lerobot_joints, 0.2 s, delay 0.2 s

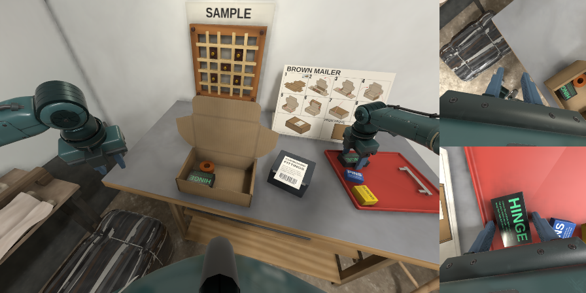R joints 83 46 -104 46 85 -73 93, 570 -509 875, 2 -24 -97, -100 -2 -1, 71. L joints 83 65 -78 125 76 -96 85, 411 281 1012, 22 13 -97, 46 -89 -1, 34. Torso joints 416. Base. Head 0 42. Camera 113 0 1351, 74 0 -67, 0 -100 0
{"right_j1.pos": 83.4, "right_j2.pos": 45.7, "right_j3.pos": -104.0, "right_j4.pos": 46.2, "right_j5.pos": 85.3, "right_j6.pos": -72.8, "right_j7.pos": 92.8, "right_grip.pos": 64, "left_j1.pos": 83.2, "left_j2.pos": 65.2, "left_j3.pos": -77.8, "left_j4.pos": 125.2, "left_j5.pos": 76.2, "left_j6.pos": -96.1, "left_j7.pos": 85.4, "left_grip.pos": 31, "t1.pos": 416.5, "forward.pos": 0.0, "left.pos": 0.0, "turn_left.pos": 0.0, "pan.pos": 0.0, "tilt.pos": 42.1}

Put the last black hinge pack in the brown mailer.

{"right_j1.pos": 83.4, "right_j2.pos": 45.7, "right_j3.pos": -104.0, "right_j4.pos": 46.2, "right_j5.pos": 85.3, "right_j6.pos": -72.9, "right_j7.pos": 92.8, "right_grip.pos": 20, "left_j1.pos": 83.2, "left_j2.pos": 65.2, "left_j3.pos": -77.8, "left_j4.pos": 125.2, "left_j5.pos": 76.2, "left_j6.pos": -96.1, "left_j7.pos": 85.4, "left_grip.pos": 31, "t1.pos": 416.4, "forward.pos": 0.1, "left.pos": -0.1, "turn_left.pos": 0.0, "pan.pos": 0.0, "tilt.pos": 42.1}
